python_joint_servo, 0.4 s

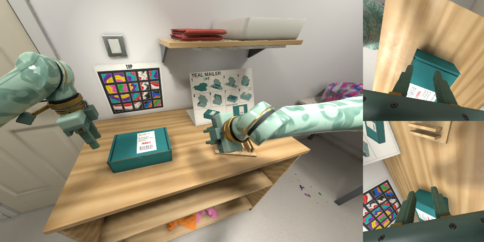R joints 125 63 -107 141 77 -79 17, 505 -201 138, 66 17 -73, -75 1 -67, 30. L joints 99 34 -64 91 142 -139 29, 563 177 161, 0 -9 -100, 99 17 -1, 40. Torso joints 197. Base. Head -15 36. Camera 216 -23 444, 78 -21 -59, -26 -97 0
right.servo_j([2.178, 1.102, -1.873, 2.467, 1.344, -1.373, 0.291])
right.gripper.move(0.030)
left.servo_j([1.735, 0.601, -1.116, 1.593, 2.476, -2.428, 0.505])
left.gripper.move(0.040)
torso.move(0.197)
base.move(0.000, 0.000, 0.000)
head.move(-0.260, 0.629)

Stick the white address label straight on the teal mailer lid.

finish()
